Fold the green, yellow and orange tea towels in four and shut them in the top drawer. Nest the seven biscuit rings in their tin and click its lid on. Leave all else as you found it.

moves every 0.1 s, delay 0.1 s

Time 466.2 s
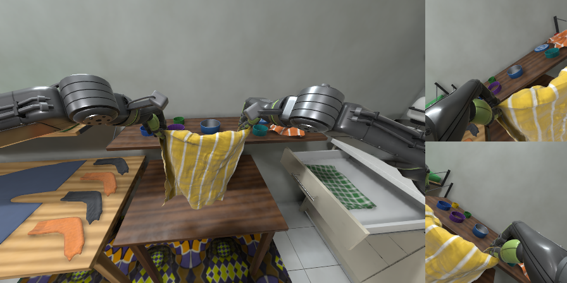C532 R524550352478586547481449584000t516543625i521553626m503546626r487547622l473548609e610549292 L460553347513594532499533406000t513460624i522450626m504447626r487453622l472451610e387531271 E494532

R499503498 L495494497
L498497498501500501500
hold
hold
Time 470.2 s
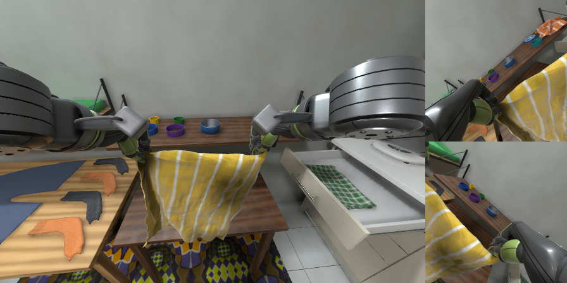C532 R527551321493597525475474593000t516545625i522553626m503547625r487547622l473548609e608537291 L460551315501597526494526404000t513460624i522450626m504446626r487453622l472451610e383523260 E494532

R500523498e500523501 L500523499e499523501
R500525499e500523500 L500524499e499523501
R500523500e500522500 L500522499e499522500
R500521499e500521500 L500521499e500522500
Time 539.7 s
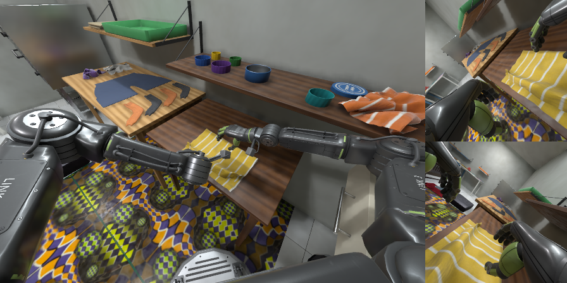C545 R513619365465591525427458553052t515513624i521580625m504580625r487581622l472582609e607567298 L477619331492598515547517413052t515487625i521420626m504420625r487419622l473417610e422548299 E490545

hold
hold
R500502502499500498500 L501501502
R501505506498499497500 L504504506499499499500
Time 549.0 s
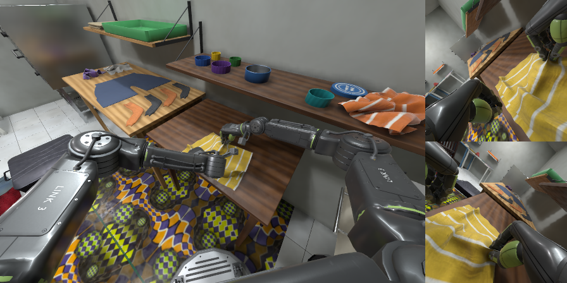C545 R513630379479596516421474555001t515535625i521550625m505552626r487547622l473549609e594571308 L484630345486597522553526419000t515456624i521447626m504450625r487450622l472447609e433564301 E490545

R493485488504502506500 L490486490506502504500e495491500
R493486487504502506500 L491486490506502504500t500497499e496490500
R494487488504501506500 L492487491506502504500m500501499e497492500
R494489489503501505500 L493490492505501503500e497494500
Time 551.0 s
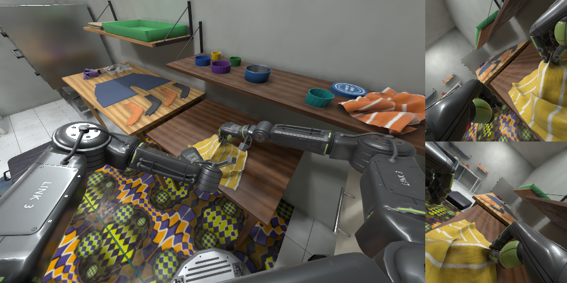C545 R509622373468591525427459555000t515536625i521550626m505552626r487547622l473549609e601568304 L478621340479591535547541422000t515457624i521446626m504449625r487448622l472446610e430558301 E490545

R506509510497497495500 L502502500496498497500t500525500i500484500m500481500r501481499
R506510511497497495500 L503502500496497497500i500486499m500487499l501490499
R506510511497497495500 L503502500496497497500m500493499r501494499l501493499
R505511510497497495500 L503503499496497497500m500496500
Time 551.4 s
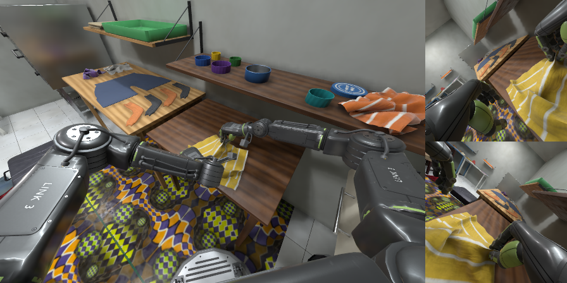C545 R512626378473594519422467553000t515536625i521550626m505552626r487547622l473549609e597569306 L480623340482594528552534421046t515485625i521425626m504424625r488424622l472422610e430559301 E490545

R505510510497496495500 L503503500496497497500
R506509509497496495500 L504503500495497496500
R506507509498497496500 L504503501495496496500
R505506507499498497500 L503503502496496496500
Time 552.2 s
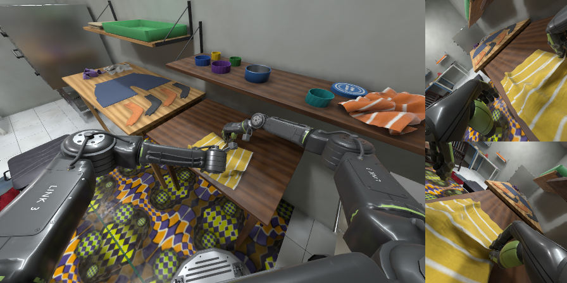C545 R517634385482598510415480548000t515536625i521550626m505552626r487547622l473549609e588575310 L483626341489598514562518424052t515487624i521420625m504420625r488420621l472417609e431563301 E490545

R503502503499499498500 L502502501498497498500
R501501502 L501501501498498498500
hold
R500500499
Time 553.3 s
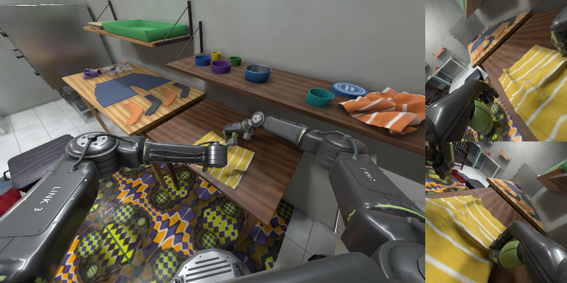C545 R519637387485598508413483547000t515536625i521550626m505552626r487547622l473549609e586576311 L485628342493599508566511426052t515487624i521420625m504420625r488420621l472417609e432565301 E490545

L505505507498501499500
L506506509498501498500e508501501
L507507511498501498500
L507507513498501498500
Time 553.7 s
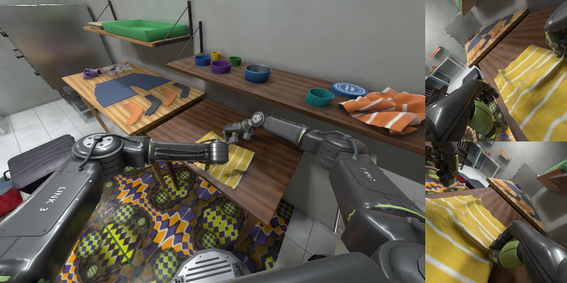C545 R519637387485598508413483547000t515536625i521550626m505552626r487547622l473549609e586576311 L488631346495600506566507425052t515487624i521420625m504420625r488420621l472417609e435566301 E490545

L507509512498501498500e510512499
L506511510498500498500e508518497
L505513507498500498500e507521496
L502512505498500498500e503521495
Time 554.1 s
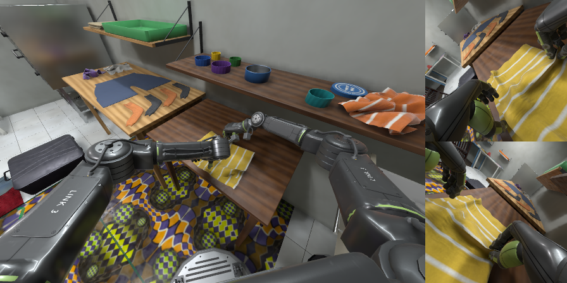C545 R519637387485598508413483547000t515536625i521550626m505552626r487547622l473549609e586576311 L491636351498600502565503424052t515487624i521420625m504420625r488420621l472417609e439570300 E490545

L500510503499500498500e502517496
L500507501e502512497
L500503500
hold
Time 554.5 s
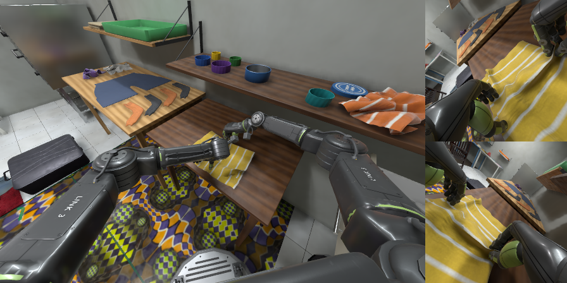C545 R519636387485598508413483547000t515536625i521550626m505552626r487547622l473549609e586575311 L492640352500600500565500424052t515487624i521420625m504420625r488420621l472417609e440577299 E490545

L499499499
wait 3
L499500499
L499501499
L500503499
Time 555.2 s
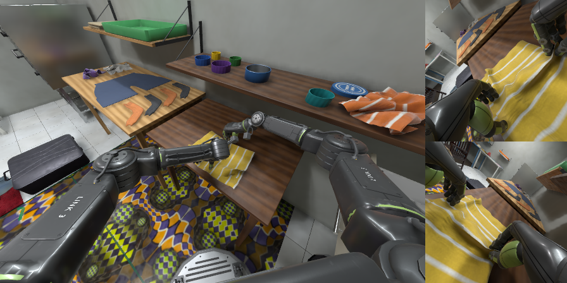C545 R519636387485598508413483547000t515536625i521550626m505552626r487547622l473549609e586575311 L491640352500600500565500424052t515487624i521420625m504420625r488420621l472417609e440577299 E490545

L500503499
L499503499
L499503499
L499504498m500499500
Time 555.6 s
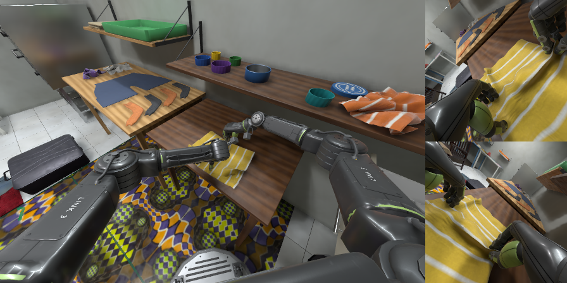C545 R519636387485598508413483547000t515536625i521550626m505552626r487547622l473549609e586575311 L492642353500600500565500424052t515487624i521420625m504421625r488420621l472417609e440578299 E490545

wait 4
Li499500500m500498501
hold
hold
Lt500495500i500505500m500504501r500505500l500505500
hold
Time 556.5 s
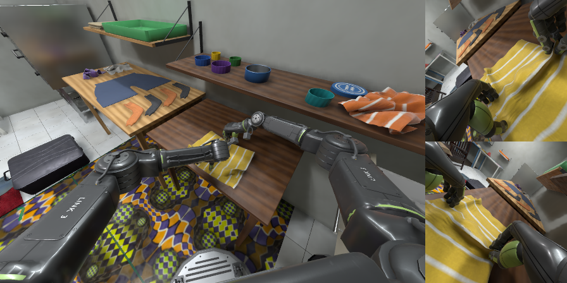C545 R519636388485598508413483547000t515536625i521550626m505552626r487547622l473549609e586575312 L492642353500600501565501424052t515487624i521420625m504420625r488420621l472417609e440579299 E490545

Li500505500m500505500r500505500l500505500
L500504498t500495500i500505500m500505500r500505500l500505500
Li500505500m500505500r500505500l500505500
L500503497t501495500i500505500m500504500r500505500l500505500
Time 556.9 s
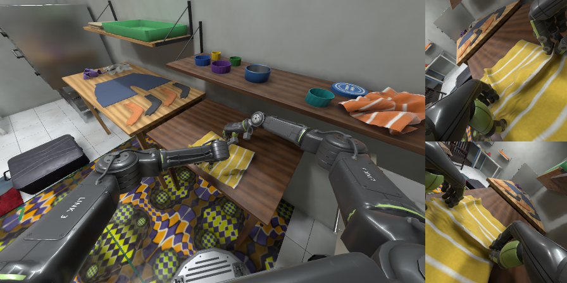C545 R519636388485598508413483547000t515536625i521550626m505552626r487547622l473549609e586575311 L491642353499600501565501424043t514483625i521425625m504425625r488427621l472425609e440578299 E490545

Lt501495500i500505500m500504500r500504500l500505500
Lt501495500i500505500m500504500r500504500l500505500
Lt501494500i500505500m500504501r500504500l500505500
Lt500494500i500505500m500504501r500504500l500505500
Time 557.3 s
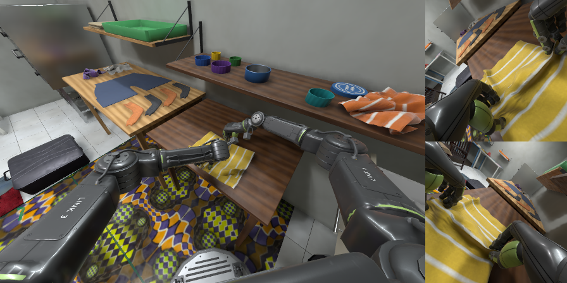C545 R519636388485598508413483547000t515536625i521550626m505552626r487547622l473549609e586575311 L492642353500600501565501424035t515480625i521430626m504430625r488432621l472431609e440578299 E490545

Lt500494500i500506500m500505500r500504500l500505500
Lt500493500i500506500m500505500r500504500l501505500
Lt500493500i500506500m500505500r500504500l501505500
Lt501493499i500506499m500505500r500504500l500505500
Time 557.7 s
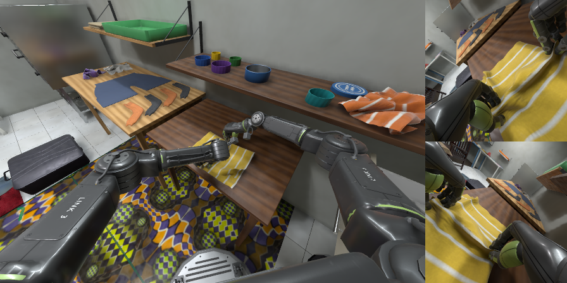C545 R519636388485598508413483547000t515536625i521550626m505552626r487547622l473549609e586575312 L492642353500600501565501424024t514474625i521435626m504436625r488437621l472438609e440578299 E490545

Lt501492499i500507499m500505500r500504500l500505500
Lt501492499i500506500m500505500r500504500l500505500
Li500505500m500505500r500505500l500505500
Lt500494500i500506500m500505500r500505500l500505500
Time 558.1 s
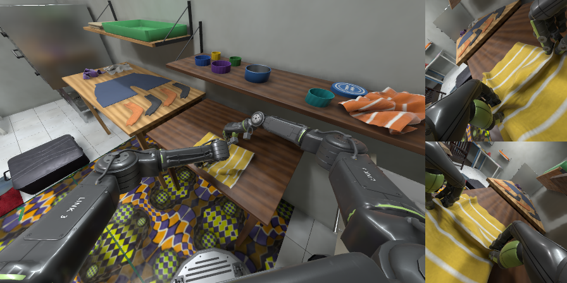C545 R519636388485598508413483547000t515536625i521550626m505552626r487547622l473549609e586575311 L491642353500600501565501424011t515468625i521441626m504441625r488443621l472444609e440578299 E490545

Lt500495500i500507500m500505500r500505500l500505500
Lt500494500i500507500m500506500r500505500l500505500
Lt500492499i500509498m500501499r500505500
Lt500489497i499509497m500504498r500505500
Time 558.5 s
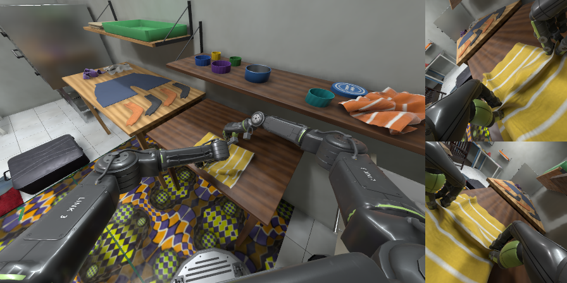C545 R519636388485598508413483547000t515536625i521550626m505552626r487547622l473549609e586575311 L491641353500600501565501424006t515466625i521445627m504444626r488448622l472450609e440578299 E490545

Lt502476492i498514495m501508497
Lt504466484i497521491m501511495
Lt504464483i498523490m501512495
Lt504466483
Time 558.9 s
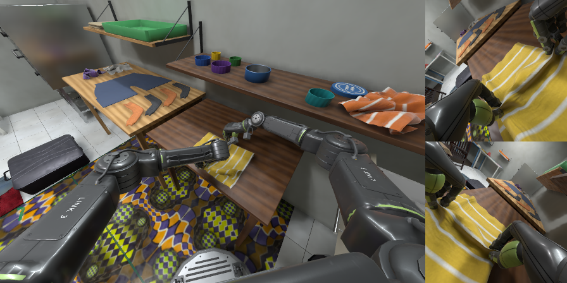C545 R519636388485598508413483547000t515536625i521550626m505552626r487547622l473549609e586575311 L491642353500600501565501424001t516463625i522447626m504446626r488453622l472451609e440578299 E490545

L500503498
hold
hold
hold
L500504497
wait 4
L500503497
hold
hold
L500504498
hold
hold
hold
L500501498
L501499499e501505498
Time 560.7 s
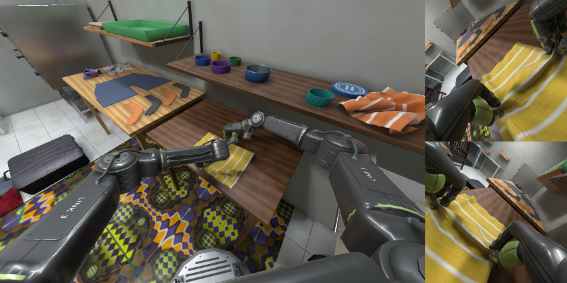C545 R519636388485598508413483547000t515536625i521550626m505552626r487547622l473549609e586575312 L491642353500600501565501424001t516463625i521447626m505446626r488453622l472451609e440579299 E490545

L502496500499501499500e502506498
R500498499500499499500 L503493502e504503499
R500498500 L505494505500502500500
R500499500500498500500 L507498507500503500500
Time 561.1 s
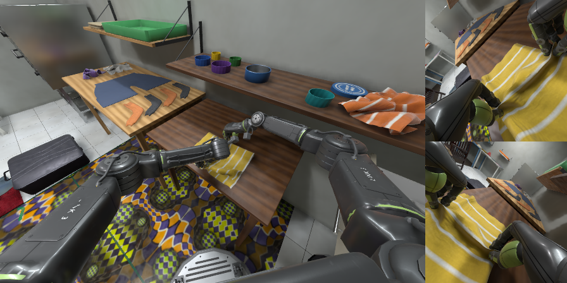C545 R519637387485599508413483547000t515536625i521550626m505552626r487547622l473549609e586575311 L492641353500600499565499424000t516462625i521447626m505447626r488453622l472451609e441580298 E490545

R501500500 L507499508
R501500501500498500500 L506499508500502500500
L505499506
R500499500500499500500 L503500504501501500500
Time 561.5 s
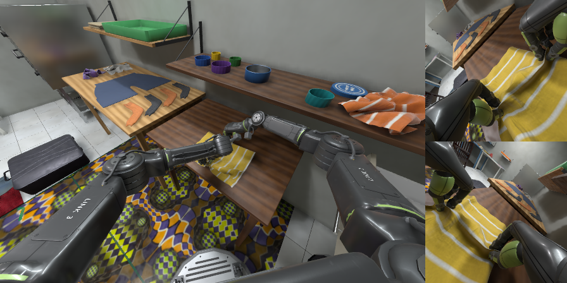C545 R520637388485599508412483544000t515536625i521550626m505552626r487547622l473549609e584576312 L496640357500600499562499422000t516462625i521447626m505447626r488453622l472451609e445580298 E490545

L502499501501501499500
hold
L499499499500500500500
hold
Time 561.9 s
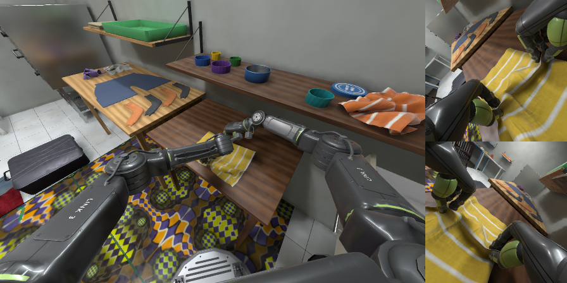C545 R520637389485599507412483544000t515536625i521550626m505552626r487547622l473549609e584577312 L497641358500600499561499421000t516462625i521447626m505447626r488453622l472451609e446580298 E490545

hold
Li498521491m500509495l500499500
Lt502479491i499509497m499501498r499492501l499493501
Lt500504498i500490500m499489499r498476503l498480502
Lt499523500i500475500m500478501r499469500l499473501
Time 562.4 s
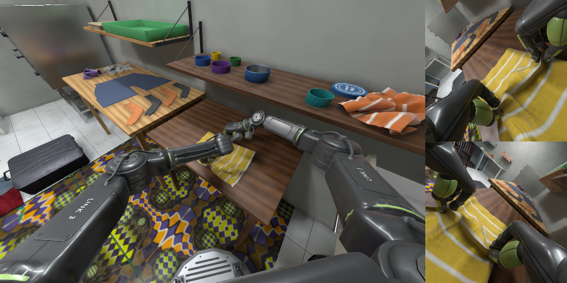C545 R520637389485599507412483544000t515536625i521550626m505552626r487547622l473549609e584577312 L497641358500600499561499421001t516462625i521447626m504446626r487451622l472449610e446580298 E490545

Lt498529501i500475498m500481500l502475499
Lt499522501m500486500r502490498
Lt500508500m500492499r501495499l502493498
Lt500501500
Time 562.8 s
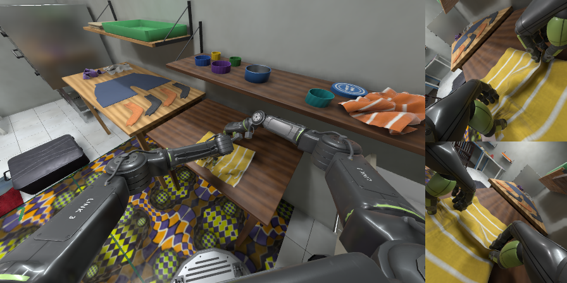C545 R520637389485599507412483544000t515536625i521550626m505552626r487547622l473549609e584577312 L497641358500600499561499421049t515486625i521421625m504424625r487421622l472420610e446580298 E490545

Lm500498500
hold
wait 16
L499495498
L499490498501499501500
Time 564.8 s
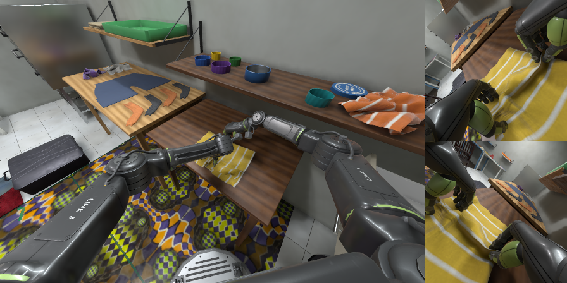C545 R520637389485599507412483544000t515536625i521550626m505552626r487547622l473549609e584577312 L497641358500600499561499421053t515487625i521419625m504420625r487419622l473417609e446580298 E490545

L498486497503499501500
L498484495503499501500
L494485491502499502500
L491488487502498502500
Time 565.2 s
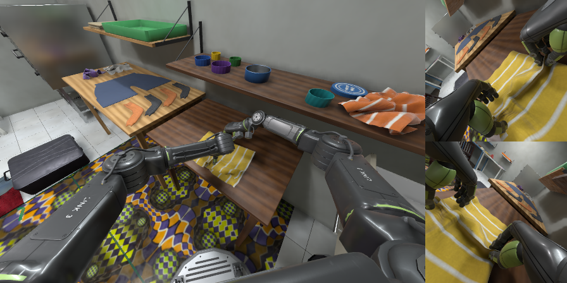C545 R520637389485599507412483544000t515536625i521550626m505552626r487547622l473549609e584577312 L496636357499600502562503422053t515487625i521419625m504420625r487419622l473417609e445578299 E490545

L489490484502498502500
L489491483
L490492484501499501500
L491493485501499501500
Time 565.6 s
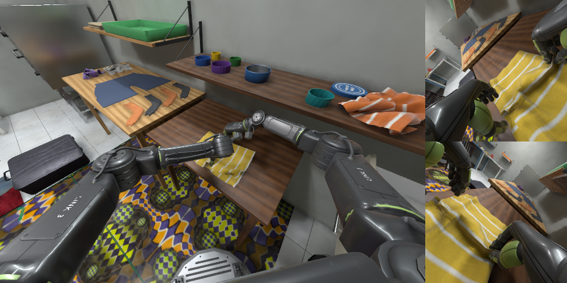C545 R520637389485599507412483544000t515536625i521550626m505552626r487547622l473549609e584577312 L492632351496600505564506423053t515487625i521419625m504420625r487419622l473417609e439577299 E490545

L493494488501499501500
L494496491501499501500e495496501
hold
L498498498
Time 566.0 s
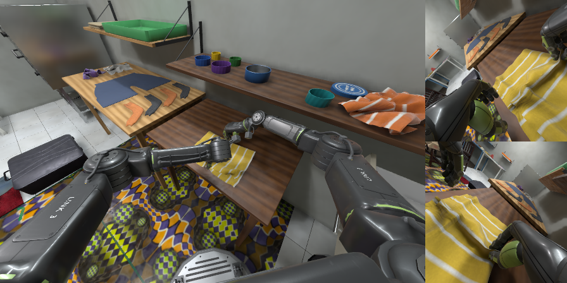C545 R520637389485599507412483544000t515536625i521550626m505552626r487547622l473549609e584577312 L489629347495600507565509424053t515487625i521419625m504420625r487419622l473417609e435576299 E490545

hold
hold
L500501499499499500500t500502500i500498500m500498500r500498500l500498500
R499498498501499500500 L501503500499497499500
